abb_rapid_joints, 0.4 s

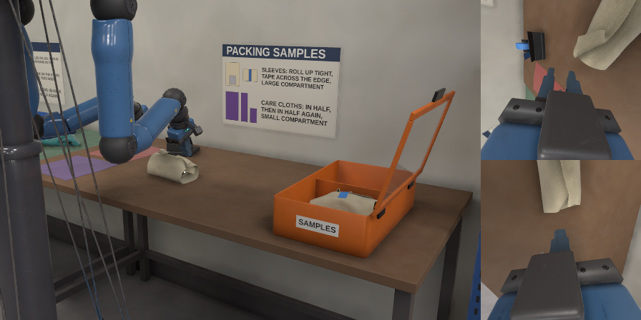R joints -12 -9 121 3 -86 -80, 456 -127 130, 42 14 -90, 90 0 43, 0. L joints -25 -5 115 -23 -73 -57, 519 107 157, 68 10 -72, -72 -12 -69, 27. Torso joints 766. Base. Camera -814 -1193 560, 80 53 -27, 55 -83 0
T_ROB_R: MoveAbsJ [-11.6,-9.0,120.9,2.9,-85.7,-79.6], vmax, fine, tool0;
T_ROB_R: g_MoveTo 0.0;
T_ROB_L: MoveAbsJ [-24.6,-5.1,114.9,-23.3,-72.8,-56.8], vmax, fine, tool0;
T_ROB_L: g_MoveTo 26.8;
Set_torso [766.0];
Set_base [0.0,0.0,0.0];

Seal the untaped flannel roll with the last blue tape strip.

T_ROB_R: g_MoveTo 0.3;
T_ROB_L: MoveAbsJ [-17.1,8.1,105.2,-19.6,-81.5,-58.9], vmax, fine, tool0;
T_ROB_L: g_MoveTo 23.8;
Set_base [0.1,0.0,0.0];
